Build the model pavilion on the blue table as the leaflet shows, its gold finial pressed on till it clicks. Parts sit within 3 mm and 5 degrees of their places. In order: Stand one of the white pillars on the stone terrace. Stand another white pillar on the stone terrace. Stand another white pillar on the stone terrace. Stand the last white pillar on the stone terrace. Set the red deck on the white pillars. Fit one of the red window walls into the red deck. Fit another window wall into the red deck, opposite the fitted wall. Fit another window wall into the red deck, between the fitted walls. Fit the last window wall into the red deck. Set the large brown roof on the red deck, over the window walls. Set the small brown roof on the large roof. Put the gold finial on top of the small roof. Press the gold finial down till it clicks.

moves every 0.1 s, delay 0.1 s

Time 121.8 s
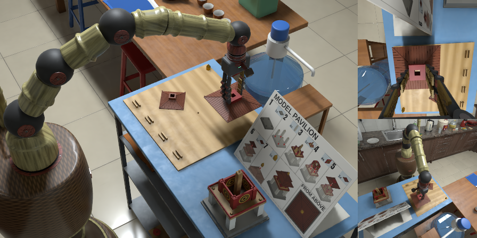C548 R543833590501600501415501447047e448734557

R471456471
R471459467499501501500
R471462463499501501500
R472466460
R474469456500501501500
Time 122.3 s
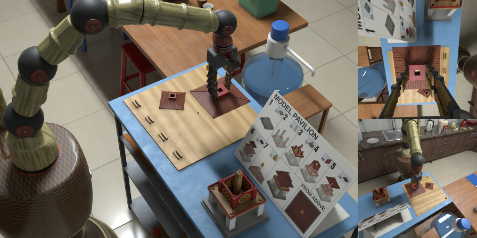C548 R529812574501600501415501448047e432717547

R480471452500502501500
R487474449
R498478446499501501500
R509483445
R520487447499501501500
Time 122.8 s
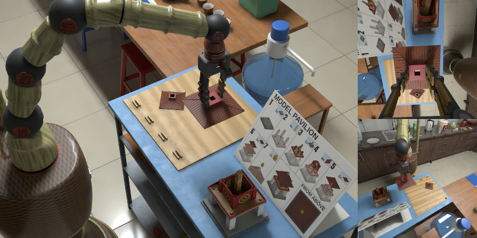C548 R523799549500600501414501450047e420709537

R528492450499501500500
R533496454
R534500457499501499500
R530503463
R523506469
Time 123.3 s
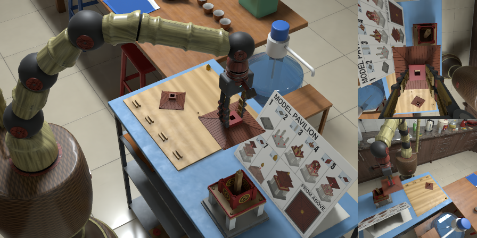C548 R539798525499600501413500451047e433715528

R512506477
R503504484
R498501492
hold
hold
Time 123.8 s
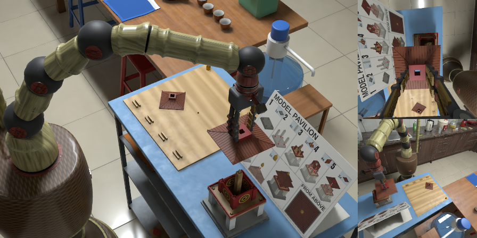C548 R544801516500600500413500451047e439720524

hold
hold
hold
R498497501
hold
R498497502
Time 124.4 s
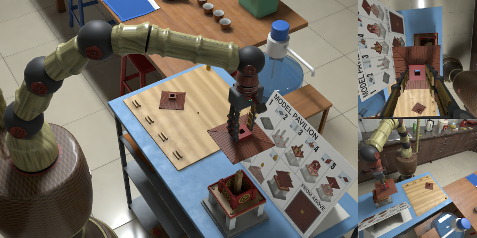C548 R544801516500600500413500451047e439720524

hold
hold
R498498500
R498498496
R497497489
R496497480
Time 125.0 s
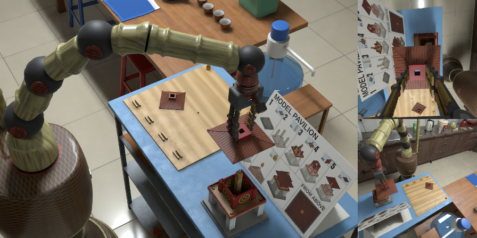C548 R544801516500600500413500451047e439720524

R496497472
R496499467
R496501465
R495503467
R495505472
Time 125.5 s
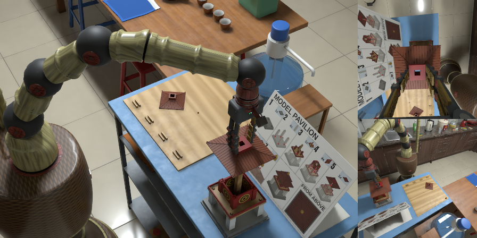C548 R543801501500600501413500451047e439721518

R496508479
R497511486
R498512493
R498510498
R499506500
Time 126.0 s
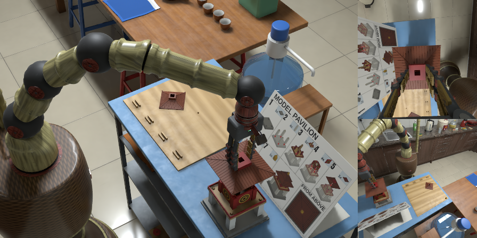C548 R542806491500600500413500451047e440722513

R499503500
R498503501
R498503501
R498504501
R498506500
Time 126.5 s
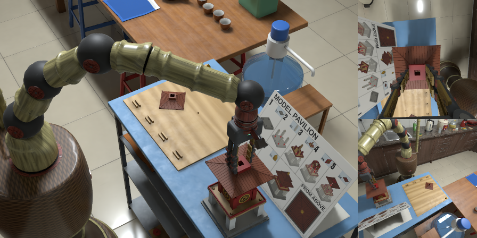C548 R542810491500600500413500451047e440723513

R498509500
R499511500
R499513501
R498515501
R498515501
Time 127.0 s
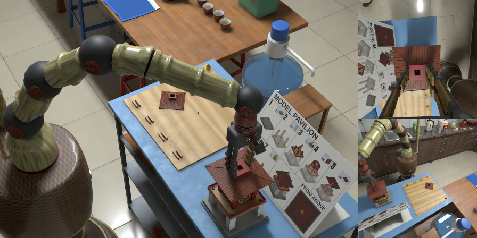C548 R542816491500600500413500451047e441724513

R498515501
R499514501
R499513501
R498510500
R498508500
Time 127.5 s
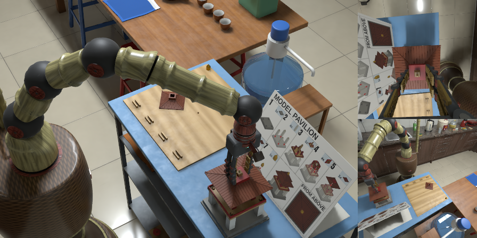C548 R542824491500600500413500451047e443726513

R498505500
R499503501
R499501501
hold
hold
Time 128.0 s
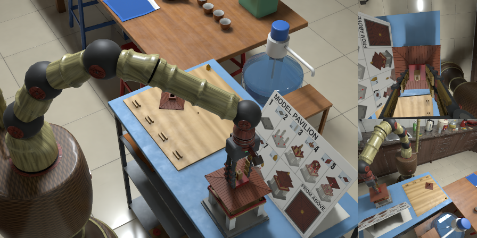C548 R542828491500600500413500451047e443727513

hold
R498498500500500500515
hold
R499497500
hold
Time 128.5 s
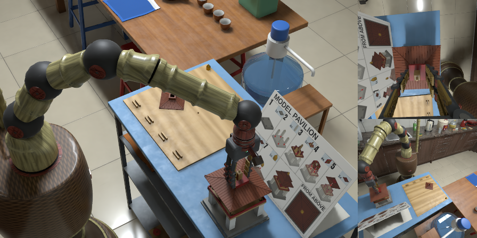C548 R542828491500600500413500451048e444727513

hold
hold
hold
R498489501
R497481501
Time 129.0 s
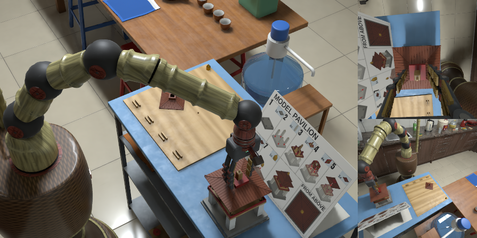C548 R542828491500600500413500451062e444727513

R495477505
R490483511500499500500
R482489523500496500500
R473494534500494500488
R467497542500492500500
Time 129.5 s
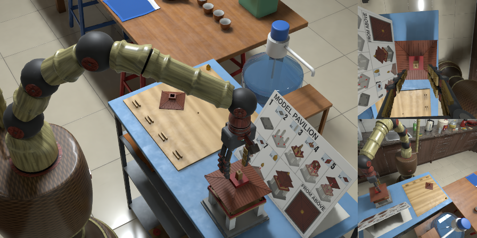C548 R538821497500600500414500448062e439722515

R465499545500491500500
R465502546500490501500
R466504547501490501500
R468505548501489501500
R469505548501489501500
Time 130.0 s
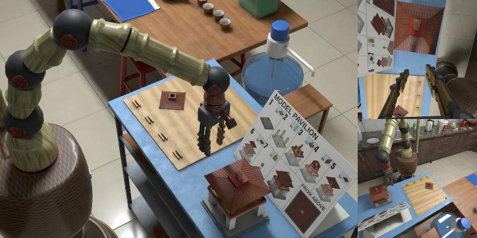C548 R521822520500600500424500435050e424712525

R470505549501488500500
R471506550501488500500
R472507551500488501500
R475507551500488501500
R477508551501487500500
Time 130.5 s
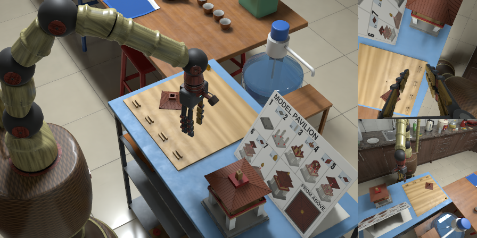C548 R506826545500600499439499421050e414708534

R478508551501487500500
R479509552501487500500
R481509553501488500500
R482511553501488501500
R485511553501488501500
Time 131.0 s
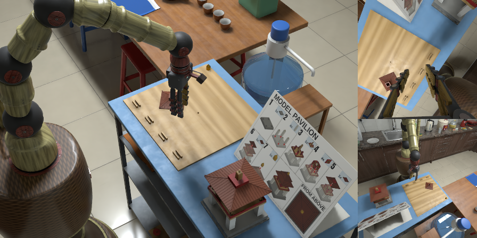C548 R495831572500600499458500409050e409707542

R487512554501488500500
R488513554501489500500
R489515553501489500500
R492516552502490500500
R494517551502491500500
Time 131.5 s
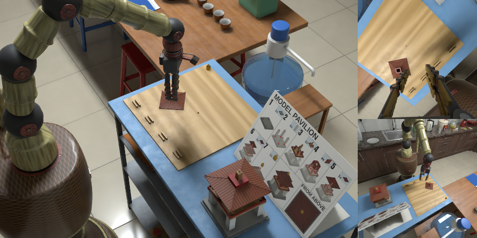C548 R489839600500600499478499403050e412711554

R495519549501492500500
R496521541501493500500
R497522532501494500500
R499519518
R500516506
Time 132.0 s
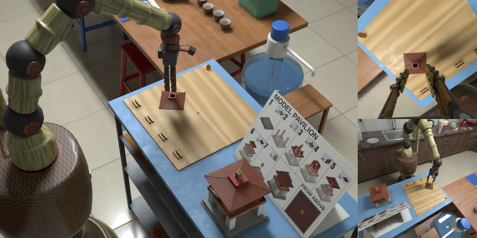C548 R486850621500600499490499400050e418718567

R500508500
R499502498501499500500
hold
hold
R500499499
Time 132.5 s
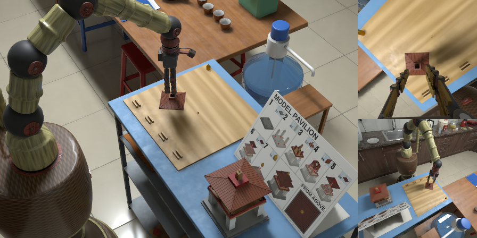C548 R486853622500600500491500400050e419721569

hold
R501499498
R501499497
hold
hold
hold
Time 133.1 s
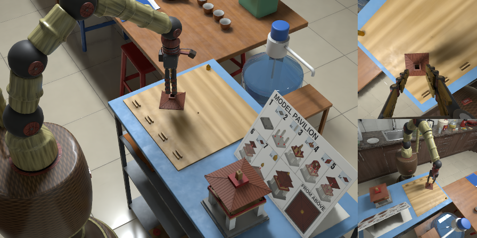C548 R487853622500600500491500400050e420721569

R500508499
R501518499
R500524499
R500522499
R499517499
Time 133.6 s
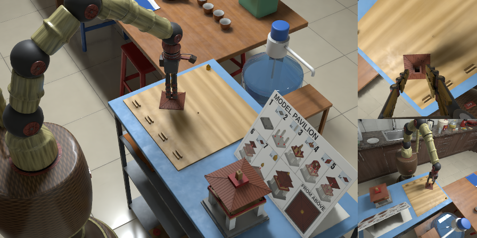C548 R487861622499600500491500400050e422724571

R499511499500500500469
R500504499
R499502498
hold
hold
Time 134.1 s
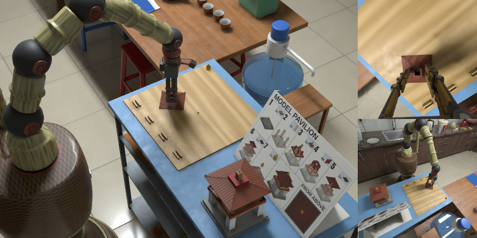C548 R487866622499600500491500400044e425727573

hold
R500498499
hold
hold
hold
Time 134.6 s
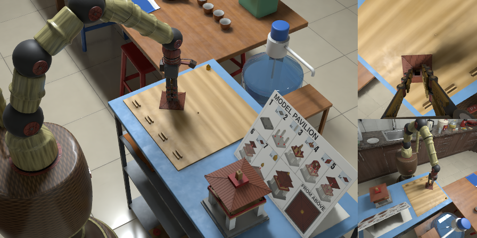C548 R487866622499600500491500400027e425727573

hold
R499498499
hold
R499497499
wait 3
R499489498
R500477497501501499500
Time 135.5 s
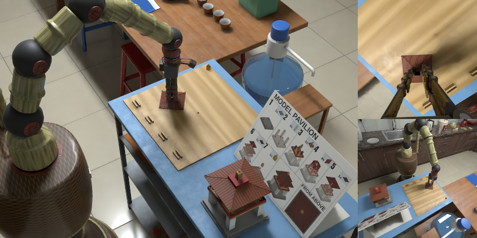C548 R487866622499600500491500400027e424727573

R502462492501503499500
R505454484500505500500
R510452474500507501500
R514456466500509501500
R517461459499510501500
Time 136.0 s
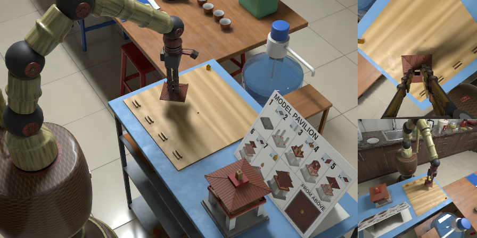C548 R490846614500600501483501401027e419718565

R518464456499510500500
R518468454499511500500
R518470453499512500500
R519472452499512500500
R520474451499512500500
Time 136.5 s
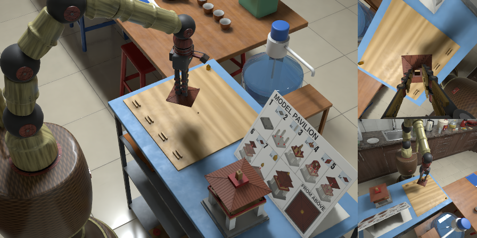C548 R499830592499600501465500406027e415711553

R521476450499513500500
R521477449499513500500
R520478449500513500500
R520479450500513500500
R520479449499513500500
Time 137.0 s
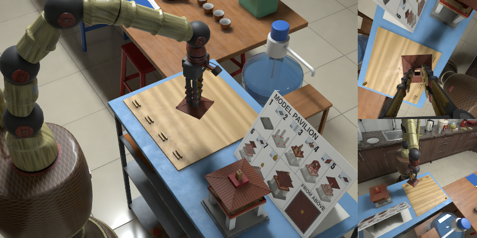C548 R510819567499600501445501417027e416709543

R520480449499513500500
R520481449499512499500
R520482449499512499500
R520483449499512500500
R520484449499512500500
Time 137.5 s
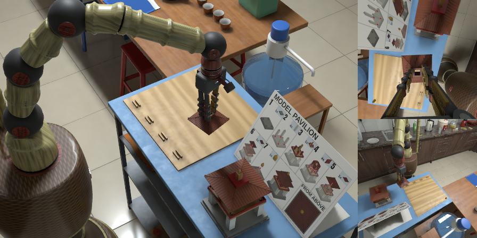C548 R521809542499600501428500431027e420709534

R520485449499511500500
R520485450499510499500
R519486450499509499500
R518488452499509500500
R516491458500507500500
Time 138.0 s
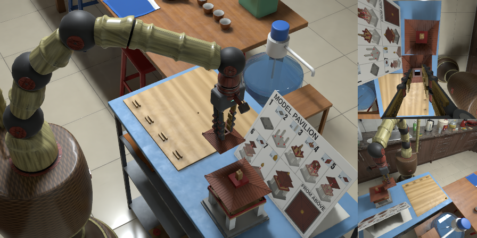C548 R532803515499600501416500445027e428713525

R514495466500505499500
R509499476499503499500
R505501484
R502500492
hold
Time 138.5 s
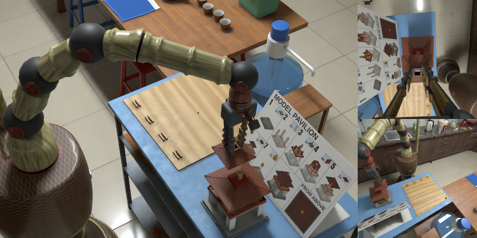C548 R538802501499600501413500451027e435718518

hold
hold
hold
R498499501
R497499502
R497498503
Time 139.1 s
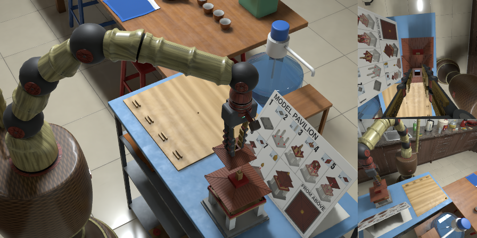C548 R538802501500600500413500451027e435718518

R498497502
hold
hold
R501499493
R504500486
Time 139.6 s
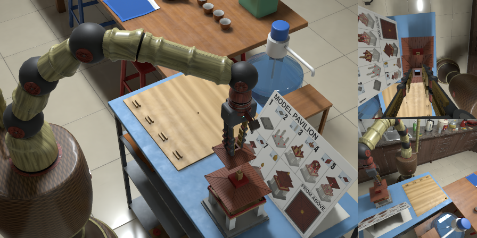C548 R538803502500600500413500451027e435718518

R507503480
R508506479
R506508482
R503509488
R500508495
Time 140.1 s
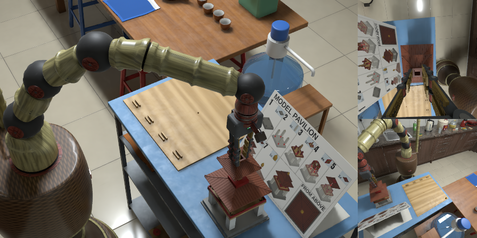C548 R542805492499600501413500451027e440722514

R498507499
R498505501
R499504501
R499503501
R498503500
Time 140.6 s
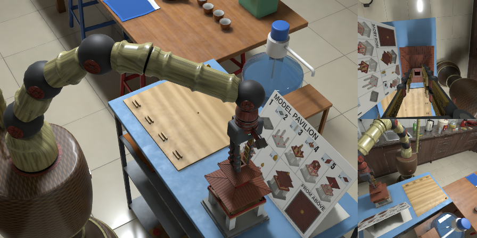C548 R543810491500600500413500451027e441723513

R498504500
R498506500
R499509501
R499511501
R498512501
